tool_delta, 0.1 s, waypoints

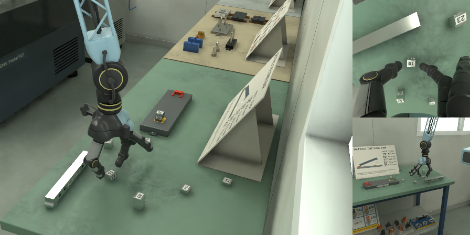R -129 665 854, 0 100 0, 63 0 78, 44, tips 0 -35 175, 30 120 161, 0 32 178, -30 124 157. Base. Camera 709, 4 51 86, 100 -8 0

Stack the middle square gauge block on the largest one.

R499499515500500499494t500503500i500504496m500495499r500500499 B501500500
